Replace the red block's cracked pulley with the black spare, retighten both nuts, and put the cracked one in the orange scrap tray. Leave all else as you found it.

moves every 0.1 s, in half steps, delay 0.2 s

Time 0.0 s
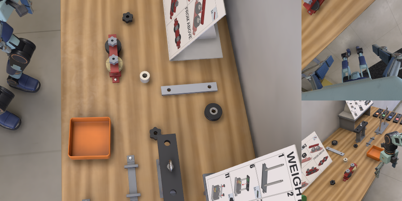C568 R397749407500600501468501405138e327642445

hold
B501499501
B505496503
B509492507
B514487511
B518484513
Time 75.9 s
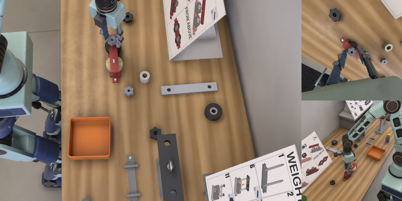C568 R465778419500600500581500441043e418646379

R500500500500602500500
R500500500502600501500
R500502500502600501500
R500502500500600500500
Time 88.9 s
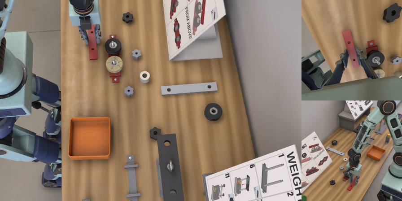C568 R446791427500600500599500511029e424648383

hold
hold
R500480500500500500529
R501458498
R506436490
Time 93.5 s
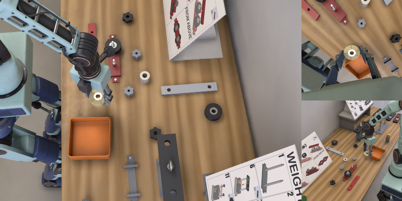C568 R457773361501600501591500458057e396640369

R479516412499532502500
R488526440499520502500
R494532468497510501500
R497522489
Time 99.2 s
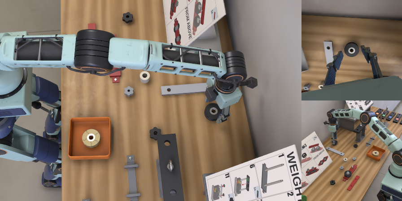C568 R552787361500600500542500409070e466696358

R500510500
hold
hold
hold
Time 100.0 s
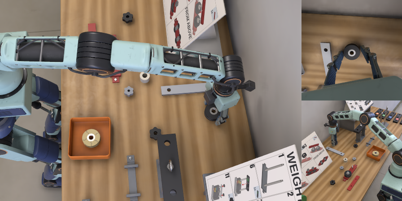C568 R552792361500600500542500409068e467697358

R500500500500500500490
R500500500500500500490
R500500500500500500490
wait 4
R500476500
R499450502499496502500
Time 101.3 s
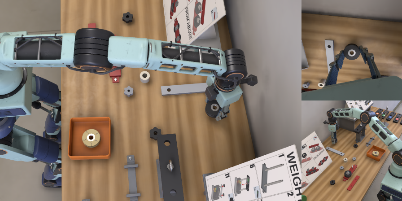C568 R551782361500600500547500412057e465692358

R408482546500462500500
R402492547502462501500
R402498547501462503500
R405500547500464504500
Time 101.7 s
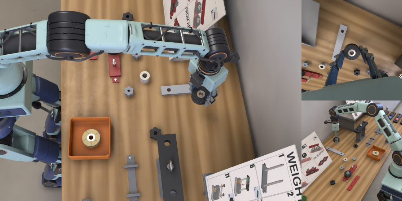C568 R536772368501600499569499428057e453674356

R405500547501464503500
R404500549501462503500
R403500546501462503500
R405500547501464503500
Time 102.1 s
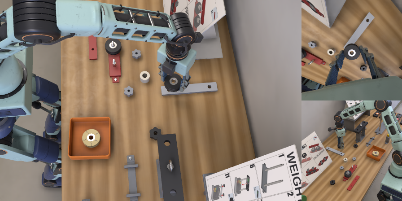C568 R514772379501600500587499450057e439660357

R403500546501464503500
R402500547501462503500
R404500549499462502500
R408502546499464502500
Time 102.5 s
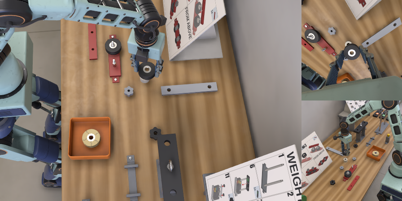C568 R493772389501600500597499477057e426651361

R415508542501468503500e458480514
R432512533501474503500
R462520519502486501500
R484524511
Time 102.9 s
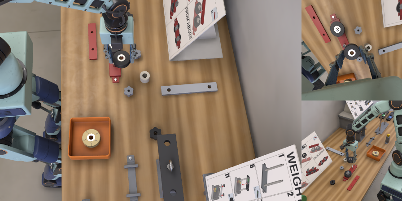C568 R472773399501600499600499504057e415645366

R496516502501500503500
hold
hold
R500500500
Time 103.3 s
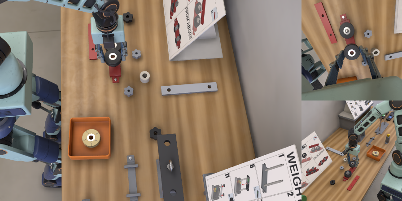C568 R467777401500600500599500510057e415645367

hold
R500506500501500498500
R500510500
R500510500
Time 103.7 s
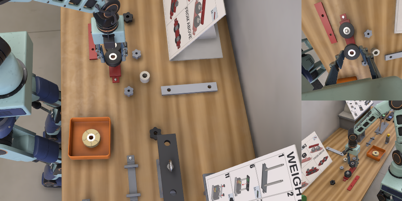C568 R467777401499600500599501510057e415645367

R500508500
R500510500
R503510499
R503510499
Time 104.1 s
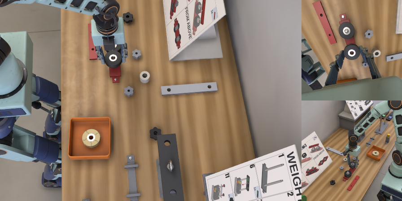C568 R467779401500600500599500510057e417645366

R500510500
R497510501
R500510500
R500510500
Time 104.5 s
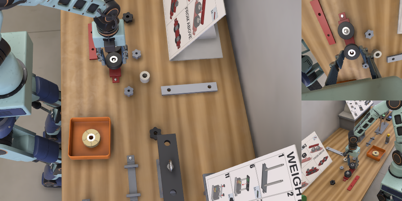C568 R467782401500600500599500510057e419646366

R500510500
R500510500
R500510500
R500510500
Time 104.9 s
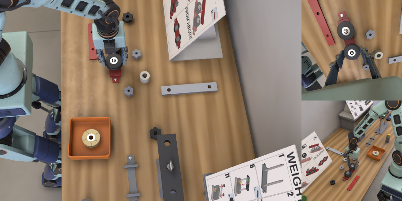C568 R467784401500600500599500510057e421647366

R500510500
R500510500
R500510500
R500510500
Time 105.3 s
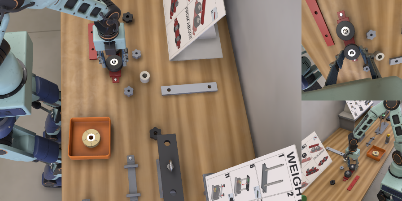C568 R467787401500600500599500510057e423648366

R500508500
R500504500
hold
hold
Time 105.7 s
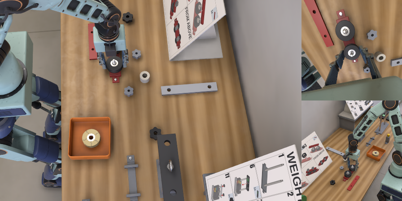C568 R467788401500600500599500510057e425649366

R500500500
hold
hold
hold
R500500500500500500513
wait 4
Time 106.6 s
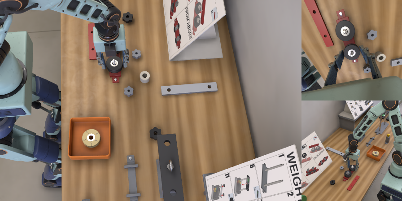C568 R467788401500600500599500510062e425649366

hold
R500480500500500500473
R499456502
R490436508
R479434522
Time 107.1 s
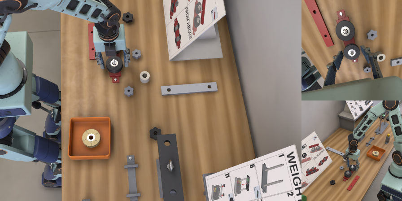C568 R467787401500600500599500510070e424648366

R459456547
R441486572
R432500583
R436504580
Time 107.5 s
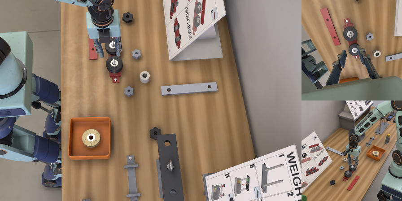C568 R462774407501600500599499510043e411643370

R444524567
R458546552
R479552530
R492544509502498501500
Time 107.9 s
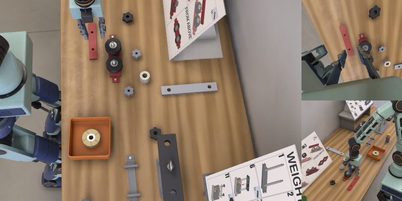C568 R448776424501600499599499510043e410643376

R498524499
R500506500
hold
hold
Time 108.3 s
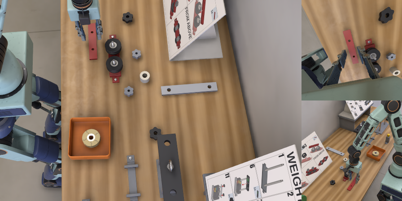C568 R446785427500600499599500511043e419646379

hold
R500516500
R500532500
R500532500
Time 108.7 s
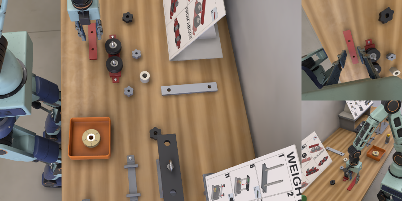C568 R446785427500600500599500511043e419646379

R500520500
R500510500
hold
hold
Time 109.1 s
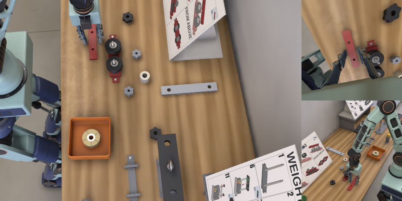C568 R446791427500600500599500511043e425649382

hold
R500500500502500501460
R500500500502500501460
R500500500500500500460
R499500502500500500464
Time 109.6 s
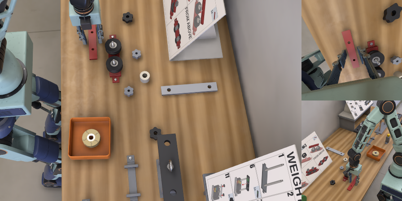C568 R446792427500600500599500511041e425649382

hold
R500500500
hold
hold
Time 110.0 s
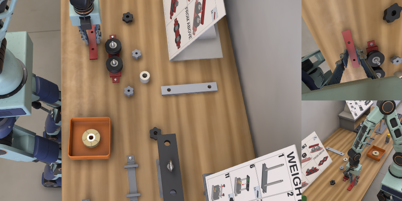C568 R446792427500600500599500511028e425649382

R500482500
R501460498
R502438497
R507426493
R526440476
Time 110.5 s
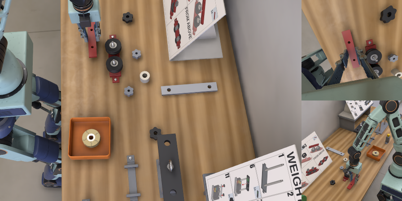C568 R446786427500600501599500511028e421647380

R550462458
R566482447500502500500
R567494445498502499500
R558502452
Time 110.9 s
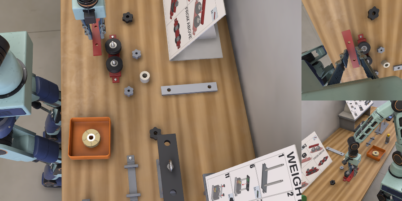C568 R453774421500600501599500511028e410643375

R545506462
R528510477
R512514491
R503510499
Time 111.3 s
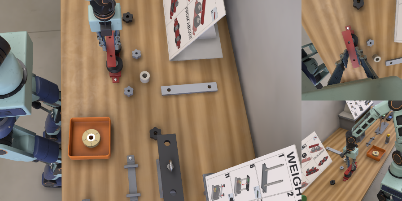C568 R465776411500600501599500510028e416645370

hold
hold
R500500500
R500504500
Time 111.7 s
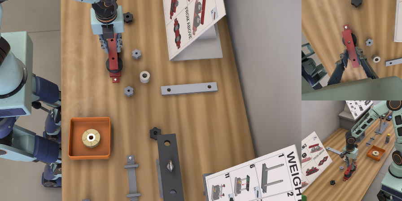C568 R466777410500600500599500511028e418646369

R500508500
R500510500
R500510500
R500508500
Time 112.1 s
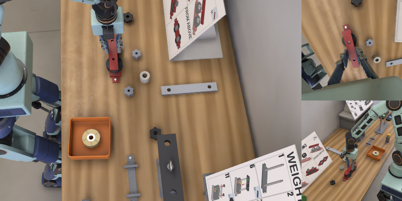C568 R466779410500600500599500510028e419646369

R500510500e513506494
R500510500
R500510500
R497510501
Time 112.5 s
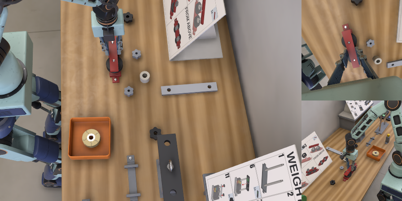C568 R466781410500600500599500510028e422647369

R498508499
R500504500
hold
hold
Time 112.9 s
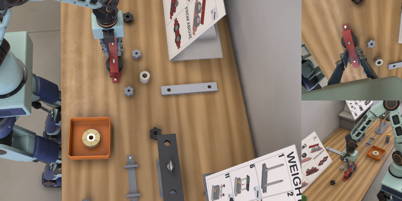C568 R466783410500600500599500511028e423648369

R500502500500500500515
hold
hold
hold
hold
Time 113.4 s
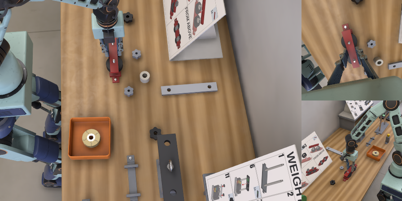C568 R466784410500600500599500511030e424648369

hold
R500490500500498500500
R500472500500494500500
R507456500500474500500
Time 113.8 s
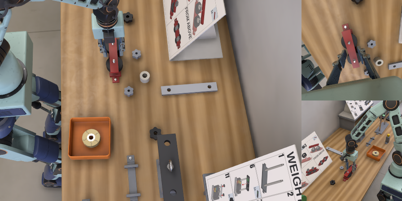C568 R466784410500600500599500511043e424648369

R523448500498446499500
R549458505497426501500
R575482509499414502500
R584510510499412502500
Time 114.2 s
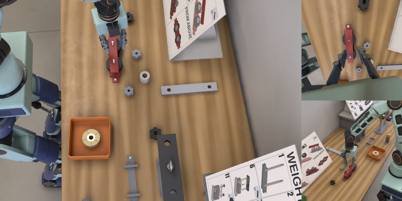C568 R469774411501600500592499538043e419646367

R570536506500420500500
R542544505501438498500
R518542504501458498500
R505528503499480497500
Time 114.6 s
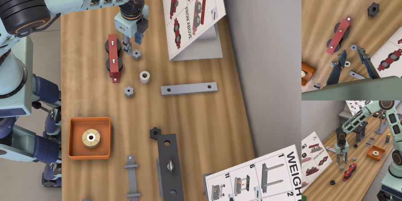C568 R485777412499600500552500585043e434656360

R500514500
hold
R500500500
hold
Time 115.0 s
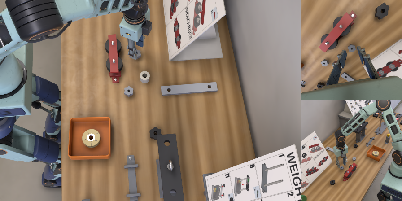C568 R486783413500600500540500592043e440660358

hold
R499518502500498500500
R496536502
R497536501
R498526499
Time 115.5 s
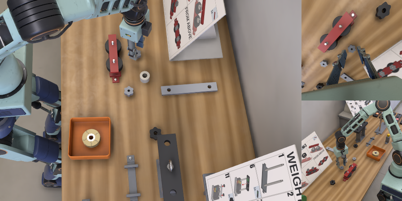C568 R486784413500600500540500592043e441661359

R497514501
R500504500
hold
hold
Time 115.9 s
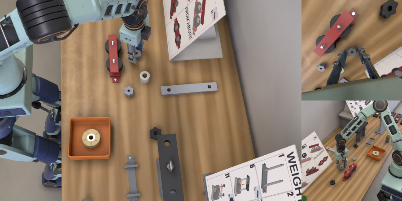C568 R485790413500600500539500592043e444663360

hold
R500500500500498500479
hold
hold
hold
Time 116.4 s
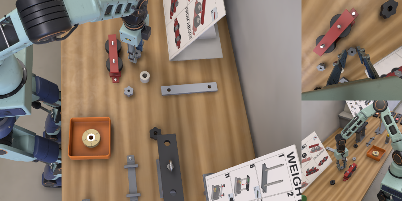C568 R485790413500600500539500592036e444663360

hold
hold
R500500500500500500490
hold
hold
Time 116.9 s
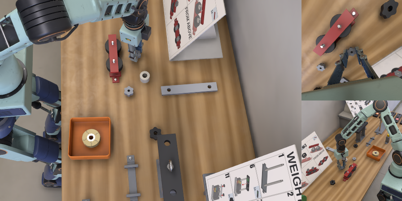C568 R485790413500600500539500592029e444663359

hold
hold
R500478500500492500500
R499454502500480500500e479488480
R493432500500460500500
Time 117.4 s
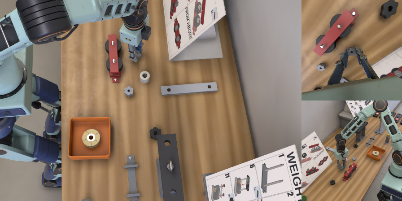C568 R485790413500600500538500593029e444663359

R482424503500442500500
R451442514499430502500
R421470524499426502500
R420492526497434501500
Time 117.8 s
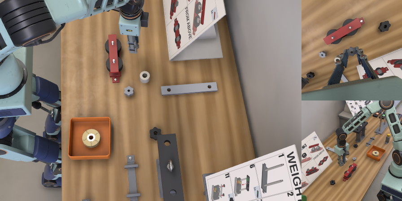C568 R482775414501600501504499600029e437659355

R430504522499446502500
R456514515501466503500
R480518506502486501500
R493514503
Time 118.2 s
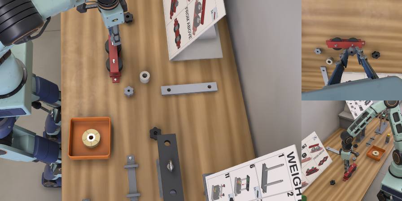C568 R466773419501600500459500591029e432655353

hold
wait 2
R500502500
R500506500
R500508500
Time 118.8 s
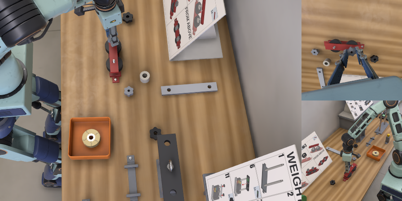C568 R465776419500600501456500590029e433656353

R500508500
R500510500
R500510500
R500506500
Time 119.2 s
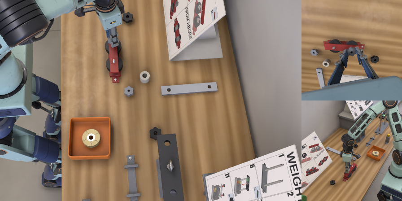C568 R465777419500600500456500590029e434657353

hold
hold
R500502500500544500500
R500502500500588500500
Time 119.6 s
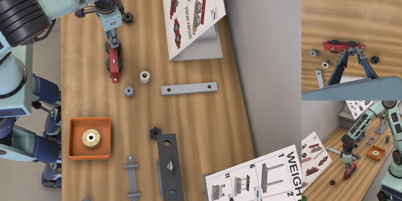C568 R465779419500600500456500590029e434657354

R500502500500604500500
R500502500502606501500
R500502500502604501500
R500502500502606501500
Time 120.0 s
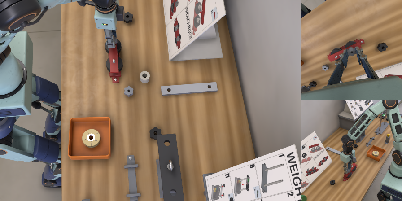C568 R465778419500600500517500599029e430653360

R498502499503606499500
R498502499503604499500
R498502499503604499500
R498502499501606498500
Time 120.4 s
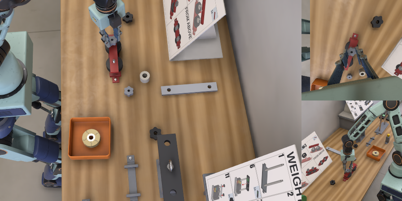C568 R465778419500600500583500556029e425649369

R498502499501604498500e488494519
R498502499501604498500
R498502499501604498500
R497502501501604498500
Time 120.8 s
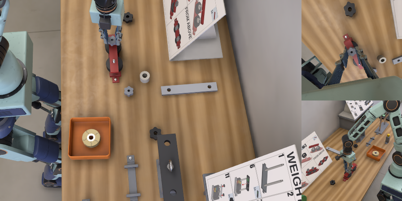C568 R465778419500600500599500488029e421647374

R497502501501604498500
R497502501501606498500
R497502501501604498500
R497502501501604498500
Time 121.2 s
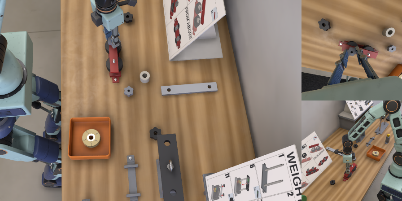C568 R465778419500600500551500414029e419646379

R497502501501604498500
R497502501501604498500
R497502501501606498500
R497502501503606499500
